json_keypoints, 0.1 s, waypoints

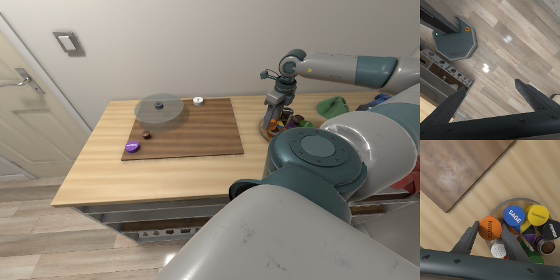R 230 -634 92, 0 1 -100, -17 -99 -1, 56. L 378 423 273, 0 0 -100, 0 100 0, 128. Base. Head -51 49. Camera 101 -61 576, 42 -51 -75, -77 -64 0
{"right": {"points": [229.8, -635.1, 211.8, 236.2, -596.7, 92.1, 223.4, -671.8, 91.6]}, "left": {"points": [378.6, 422.7, 392.7, 378.4, 496.6, 272.7, 378.6, 348.6, 272.8]}, "base": [0.0, 0.0, 0.000], "head": [-0.881, 0.848]}

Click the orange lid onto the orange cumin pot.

{"right": {"points": [207.9, -659.6, 211.6, 213.0, -627.0, 91.6, 201.7, -692.1, 91.6]}, "left": {"points": [378.3, 422.8, 392.5, 378.2, 496.7, 272.5, 378.3, 348.7, 272.6]}, "base": [-0.6, -0.1, 0.000]}
